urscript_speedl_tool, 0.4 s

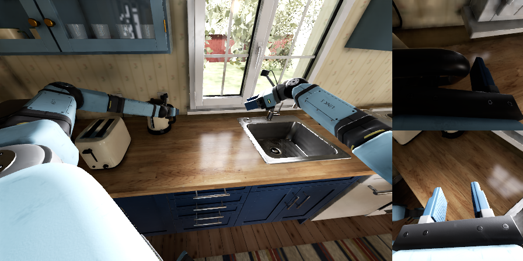R 247 259 559, -73 54 41, 49 0 87, 44. L -160 443 828, 26 46 85, 96 -4 -27, 50. Camera 590, 0 59 80, 100 0 0

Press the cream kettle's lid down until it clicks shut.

speedl(in_tool([0.000, 0.000, 0.000, 0.00, 0.00, 0.00]), a=5) # right
rq_move(135) # right
speedl(in_tool([-0.035, 0.012, -0.070, 0.00, 0.00, 0.00]), a=5) # left
rq_move(120) # left
